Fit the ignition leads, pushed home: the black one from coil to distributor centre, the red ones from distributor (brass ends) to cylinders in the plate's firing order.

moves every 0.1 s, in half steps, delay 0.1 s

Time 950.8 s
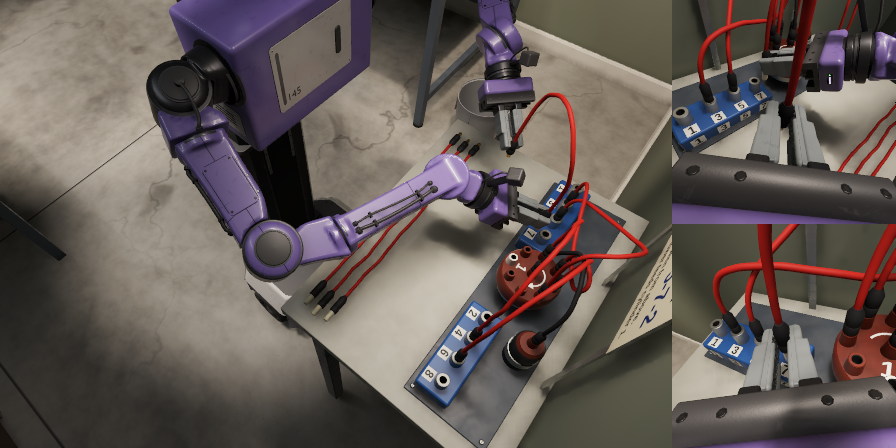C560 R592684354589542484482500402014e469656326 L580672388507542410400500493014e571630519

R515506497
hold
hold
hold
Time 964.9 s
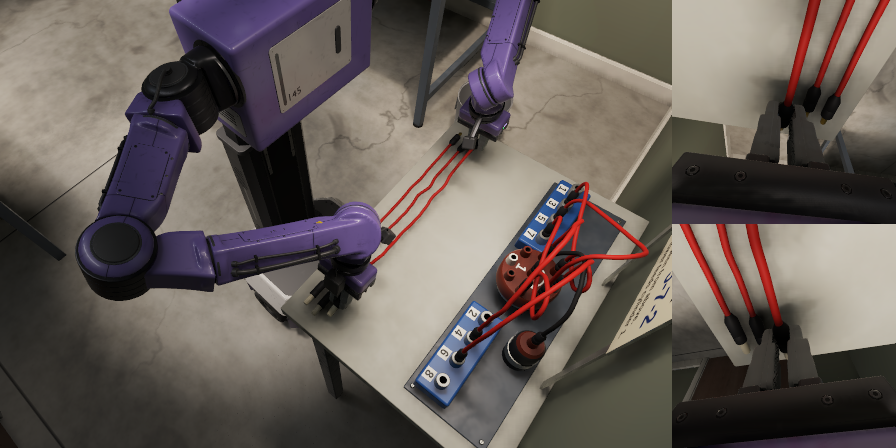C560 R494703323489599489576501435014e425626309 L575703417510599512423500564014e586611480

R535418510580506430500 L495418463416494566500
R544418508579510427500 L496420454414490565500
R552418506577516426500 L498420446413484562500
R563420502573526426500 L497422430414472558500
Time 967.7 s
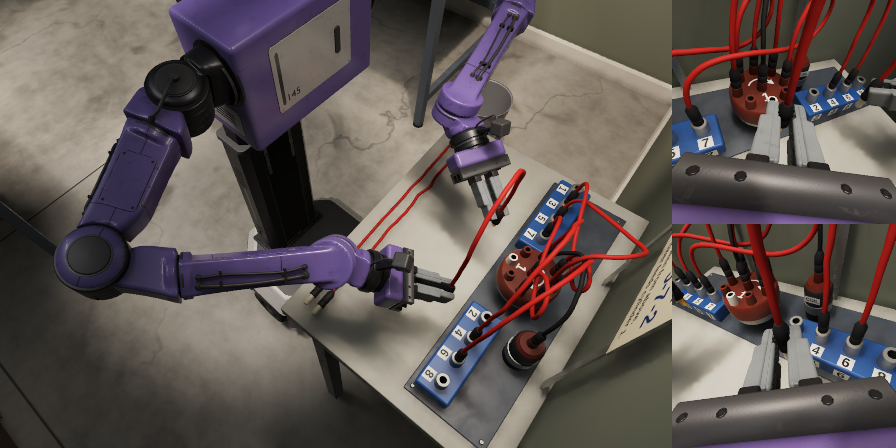C560 R544681315590543490489499401014e411637312 L567674346532542415406500465014e589631467

R594524479 L532520404
R573520488 L529518431
R550514491 L522514455500498500500
R531510494 L514510474
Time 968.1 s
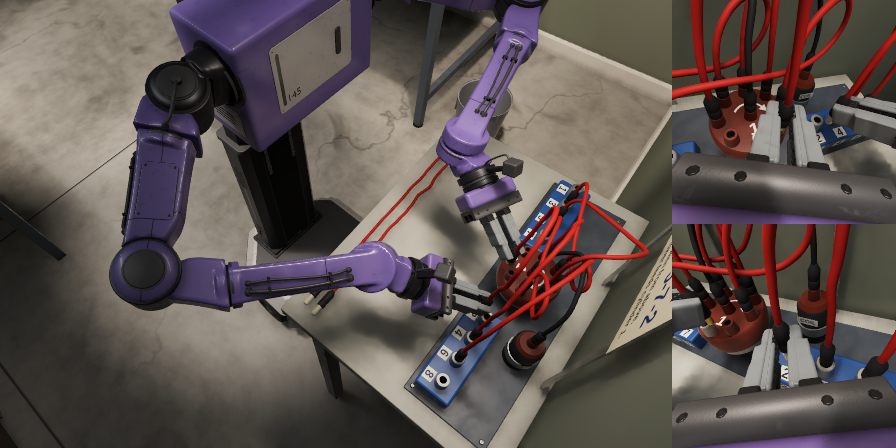C560 R558685312589543484483500402014e427643310 L571677331537542417409500459014e586633450

R514506496 L508506486
hold
hold
hold
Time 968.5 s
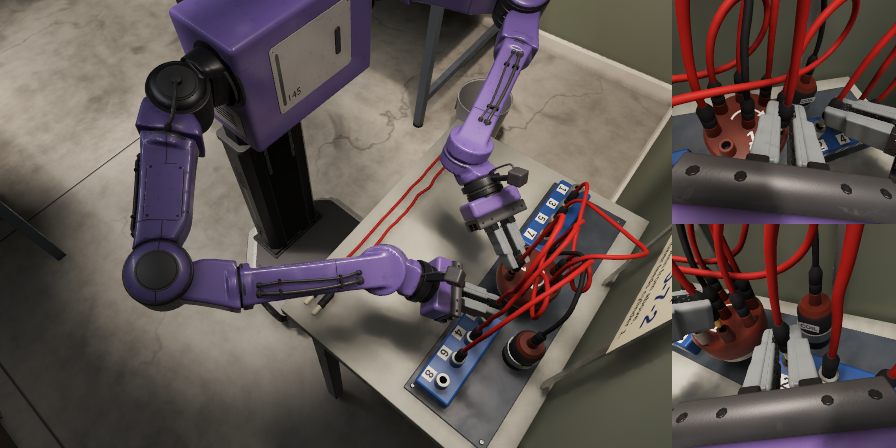C560 R561686311589543484482500402014e431644310 L573678327538543418409500458014e585634447

R500500500
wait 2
R499502497 L500504500
R499504497 L500508500
R499508497
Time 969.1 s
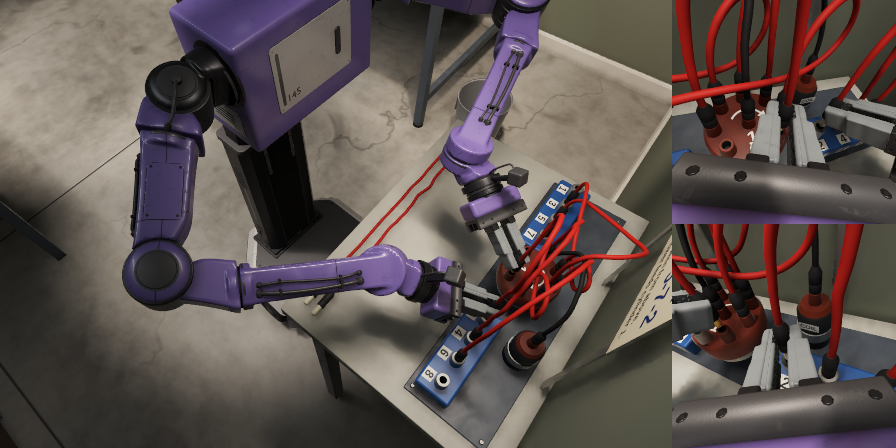C560 R561686310589543484482500402014e431644310 L573679327538543418409500458014e585634447

R501510498
R500516500 L500502500
R500524500 L500502500
R500526500 L500510500
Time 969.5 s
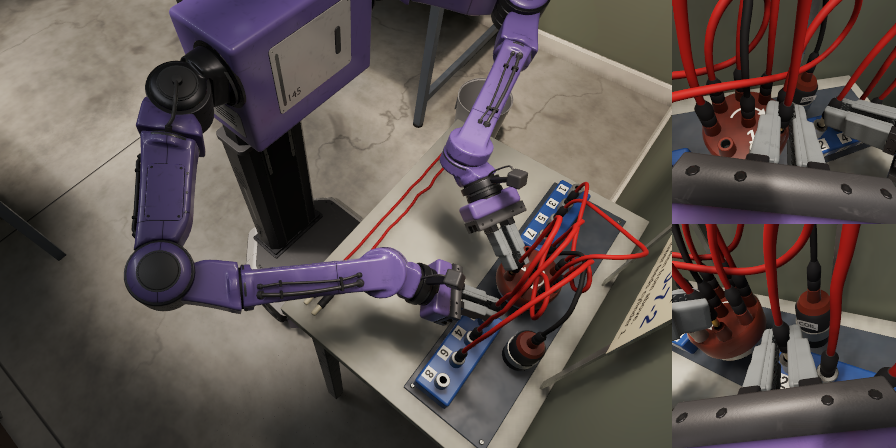C560 R562688310589543484482500402014e431645310 L573679327538543418409500458014e585635447

R500530500 L500520500
R501540494502502505500 L504538497504500502500
R503556490504502509500 L508552493509498505500
R504566489506502515500 L511560492512500507500
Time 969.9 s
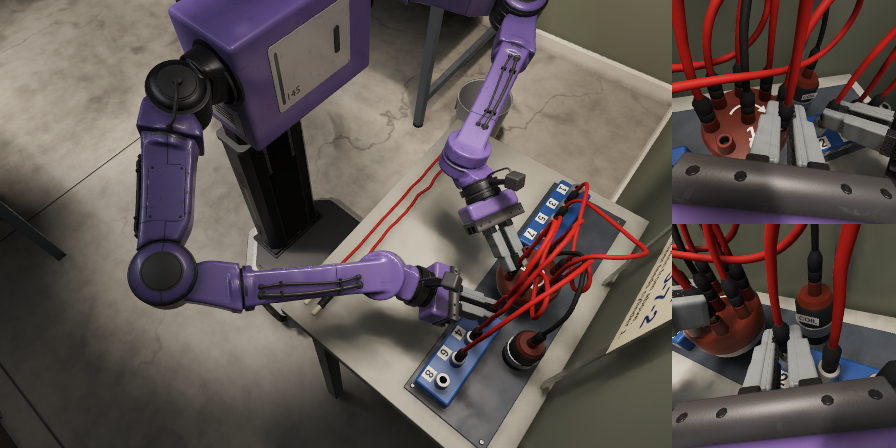C560 R562691310589542484482500402014e432647311 L573681327538542417409500458014e584636447

R505566487506502515500 L512562491512498507500
R505568487 L512556491
R505562487 L511550492
R502528492502502505500 L507526495507500504500e502504505
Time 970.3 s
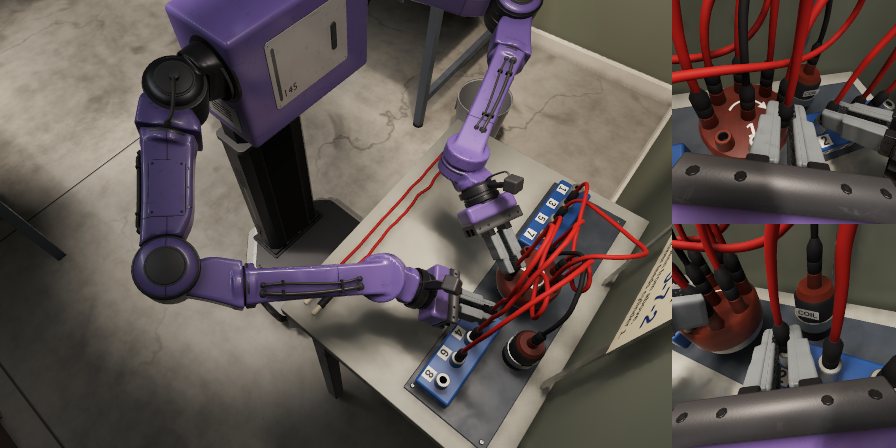C560 R562694310589543484482500402014e434648311 L573683327538542418409500458014e584638445

R499500497499500502500 L503500499502500501500e503502511
R498494499498500499500 L500494500e505496512
R498492499
L500494500500500500500
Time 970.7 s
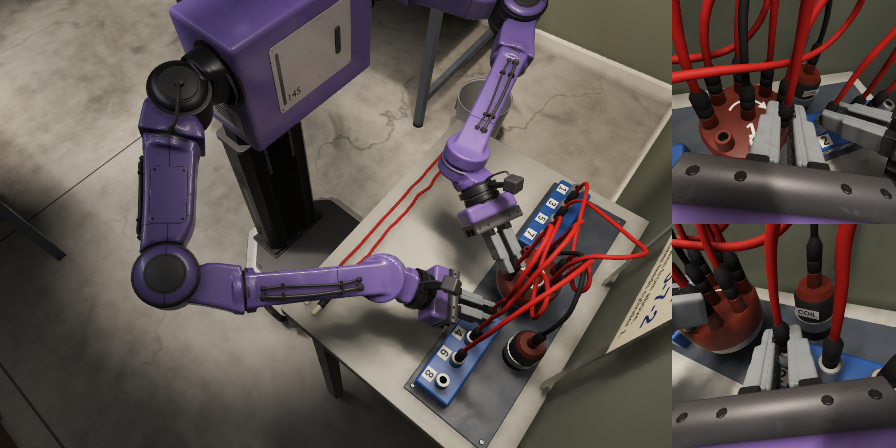C560 R562694310589542484482500402014e432649311 L573683327538542418409500459014e584638447

hold
hold
hold
R499498502500500500500 L499498502500500500500
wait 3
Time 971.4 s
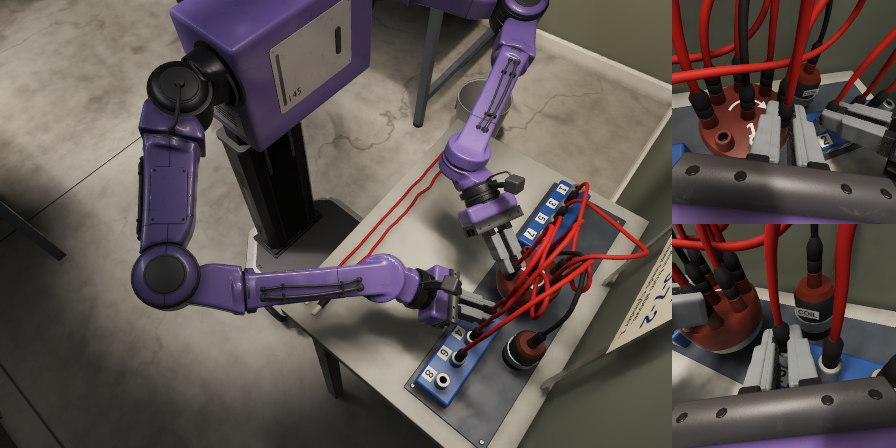C560 R562694310589542484482500402014e432648311 L573683327537543418409500459014e584638447

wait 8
R499498502500500500510 L499498502500500500510
R499498502500500500507 L499498502500500500507
hold
hold
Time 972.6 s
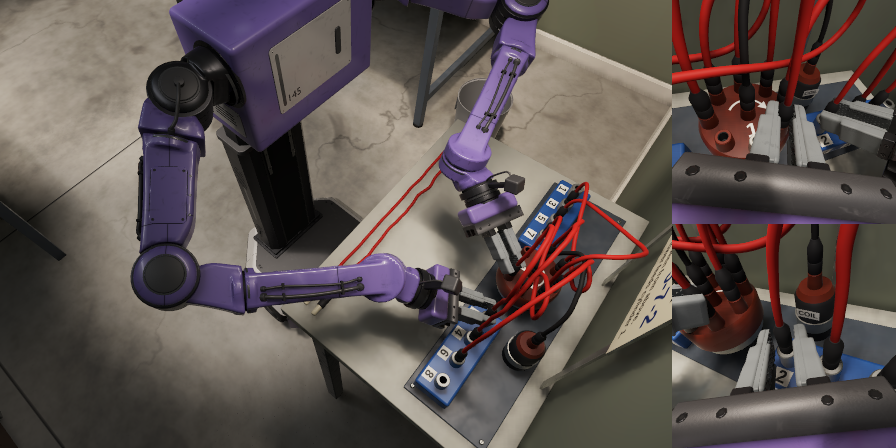C560 R562693310589542484482500402021e432648311 L573683327537543418409500459014e584638447

hold
hold
hold
R491496500 L497498510
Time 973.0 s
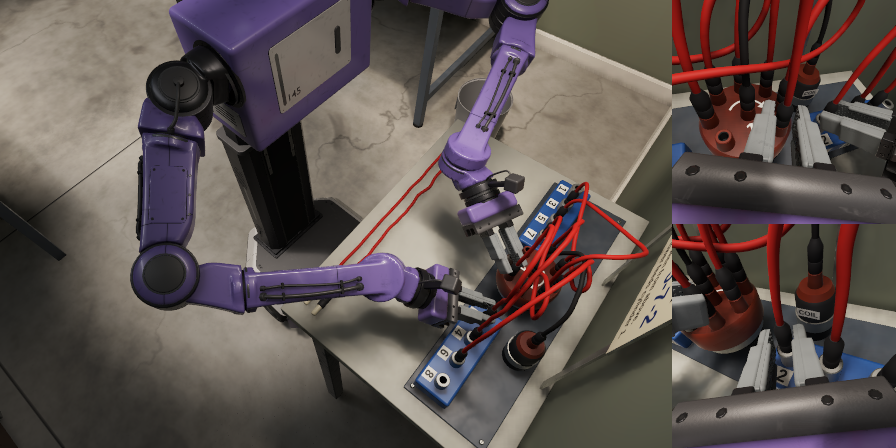C560 R561693311589542484482500402021e432648311 L573683327537543418409500459021e584638447

R477490501 L491492520498500499500
R449480506499500502500 L479482546500502500500
R422474514500496504500 L469476572504504500500
R394468519502488517500 L464474608515512506500
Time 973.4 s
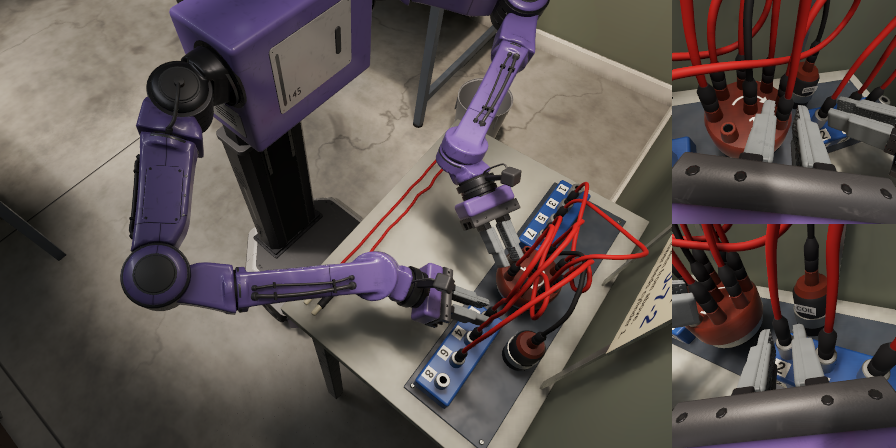C560 R558692311589543484482500402021e429647311 L571682330537543418409500459021e585637449

R375468525502480530500 L464474633528522511500
R379472525501472544500 L472482638542530514500
R393482524502468551500 L482492629549536515500
R406488521501464556500 L488502617556540515500
